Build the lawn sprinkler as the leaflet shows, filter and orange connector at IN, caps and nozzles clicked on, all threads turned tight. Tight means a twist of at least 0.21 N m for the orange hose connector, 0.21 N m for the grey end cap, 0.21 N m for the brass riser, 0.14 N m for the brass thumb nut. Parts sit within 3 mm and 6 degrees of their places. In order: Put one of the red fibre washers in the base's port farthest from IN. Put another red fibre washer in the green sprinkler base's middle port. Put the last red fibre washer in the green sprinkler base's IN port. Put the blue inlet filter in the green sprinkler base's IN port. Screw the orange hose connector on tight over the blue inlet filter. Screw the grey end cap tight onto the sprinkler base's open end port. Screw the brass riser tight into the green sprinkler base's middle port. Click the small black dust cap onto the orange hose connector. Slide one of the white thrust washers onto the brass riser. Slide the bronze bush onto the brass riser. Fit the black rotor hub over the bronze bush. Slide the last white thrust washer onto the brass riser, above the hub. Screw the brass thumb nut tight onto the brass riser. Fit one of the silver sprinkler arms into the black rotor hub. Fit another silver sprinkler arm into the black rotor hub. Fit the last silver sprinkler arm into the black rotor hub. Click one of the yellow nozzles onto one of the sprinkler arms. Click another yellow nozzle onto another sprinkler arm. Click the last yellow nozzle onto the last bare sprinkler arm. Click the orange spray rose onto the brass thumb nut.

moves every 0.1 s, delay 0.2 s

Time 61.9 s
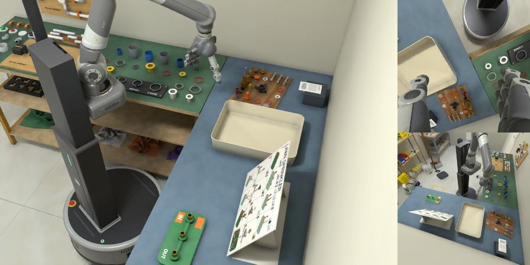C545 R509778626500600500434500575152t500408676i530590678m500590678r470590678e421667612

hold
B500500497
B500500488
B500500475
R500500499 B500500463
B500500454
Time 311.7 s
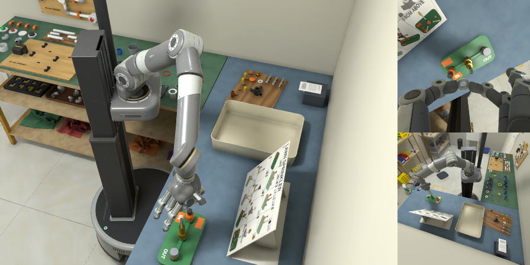C545 R488809457496600500420497440020t500476658i530600674m500520660r470600674e491696548

R500505500
hold
hold
R501504500500500500500
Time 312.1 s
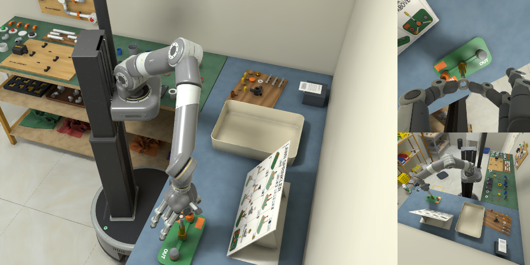C545 R486814453496600499420496440020t500476658i530600674m500520660r470600674e491700542

R501509501
R500511500
R499511500
R499515500
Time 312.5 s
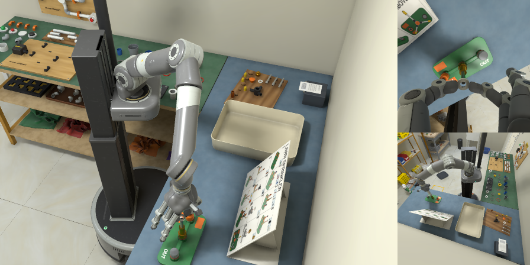C545 R486816454496600499420497440020t500476658i530600674m500520660r470600674e492701542

R500520501
R500522500
R500521500
R500517500e505511496
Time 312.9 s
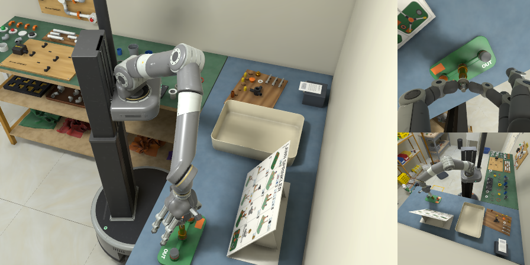C545 R486824453496600499420496440020t500476658i530600674m500520660r470600674e493704540

R500512501
R500506501
R500501500
hold
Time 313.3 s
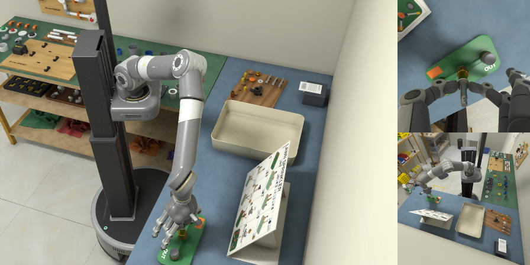C545 R486831454496600499420496440020t500476658i530600674m500519660r470600674e494709537

hold
hold
Rt500501500m500499500
Rt500499500m500501500
Rt500497500m500502500
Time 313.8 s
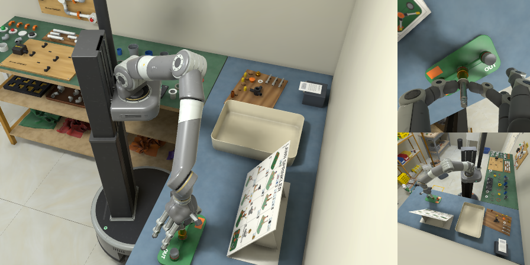C545 R486831453496600499420496440020t500476658i530600674m500519660r470600674e494709537

Rt500496500m500504500
Rt500497500i500509495m500504500r500509495
Ri500516490r500515491
Ri500516489m500502500r500516490
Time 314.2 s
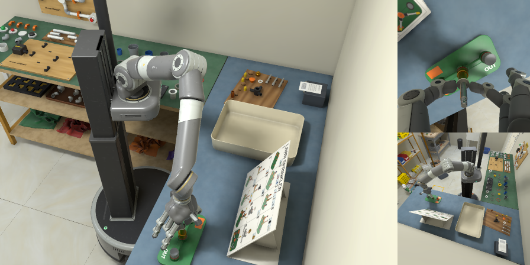C545 R486831453496600499420496440025t500474658i530601674m500522660r470600674e494709537

Ri500514489r500514490
Ri500510492r500511492
R500498500i500508494r500509493
R500490500
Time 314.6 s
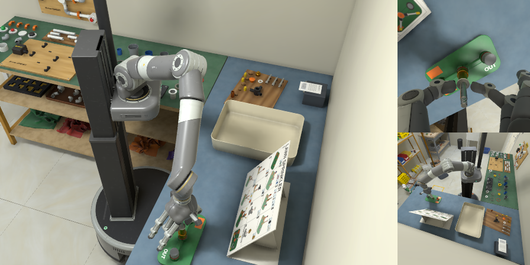C545 R486831453496600499420496440028t500473658i530618662m500524660r470617663e494709537

R500478501
R500461502
R502450506t500501500
R507455524
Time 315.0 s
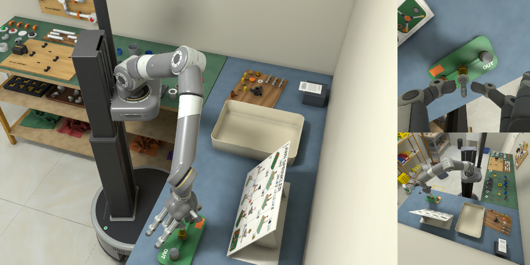C545 R486824454496600499420496440028t500473658i530625657m500524660r470624658e494706539

R512467542
R515479553
R516487558
R516493560
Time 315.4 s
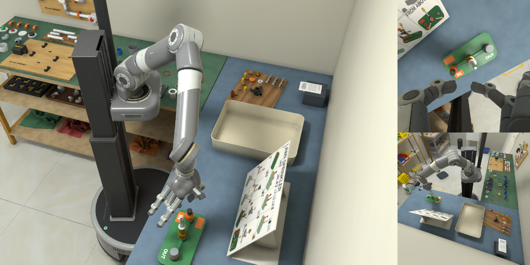C545 R490806466497600498420496441028t500473658i530625657m500524660r470624657e491693552

R516496560
R516498560
R517499560
R516500560
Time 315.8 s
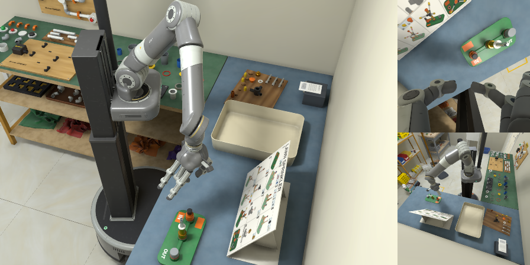C545 R497803492497600498420496441028t500473658i530624657m500524660r470624657e489681573

R516501560
R516503559e486490537
R516504559e485492535
R517504559e483493532
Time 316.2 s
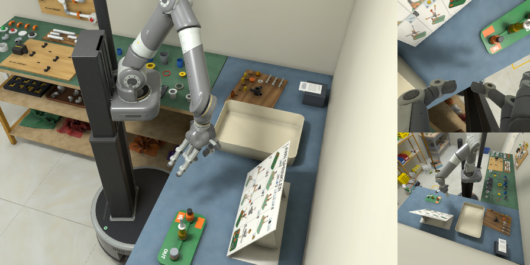C545 R505803518496600498420496441028t500474658i530624657m500524660r470624657e482674591

R516504559e483495530
R516505558e484496529
R516506558500499500500e486498528
R516506559e488500527
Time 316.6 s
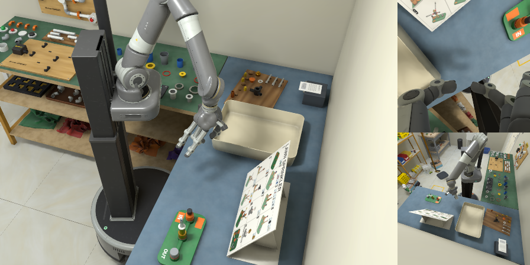C545 R512805544496600499420496441028t500474658i530624657m500524660r470624657e475671606

R516506558
R516507558
R516508559
R516509559501500499500
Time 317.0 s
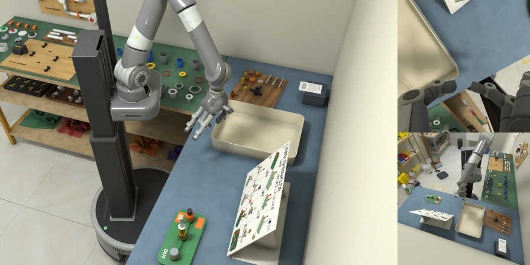C545 R520808570496600498420495440028t500474658i530624657m500524660r470624657e470671619

R516509558
R517509558
R517510558
R516511557
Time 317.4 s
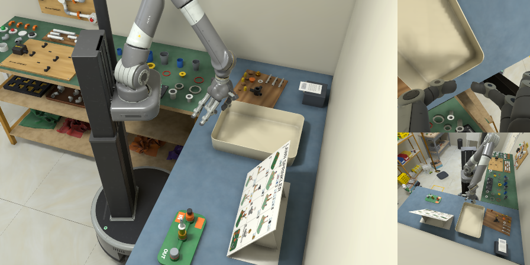C545 R527812596497600498420496440028t500474658i530624657m500524660r470624657e467675632

R515512557
R516513557
R516514557
R516516557
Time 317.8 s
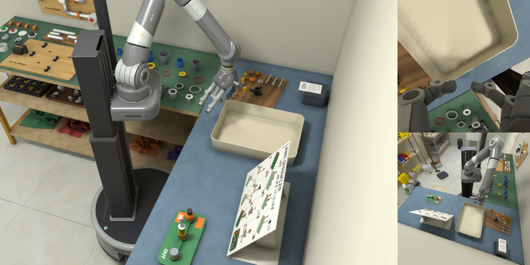C545 R534817622496600498420496440028t500474658i530624657m500524660r470624657e466682646

R516517556
R516519555
R516522554500500499500
R515527550
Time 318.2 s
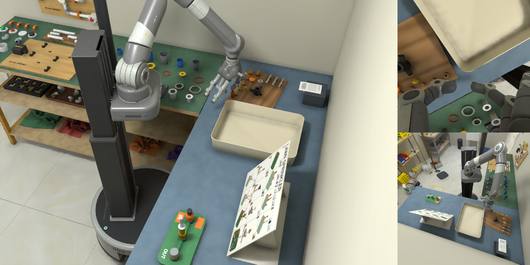C545 R542824647496600498420496440028t500474658i530624657m500524660r470624657e467693658

R513529543
R509525527
R504518512
R502508502
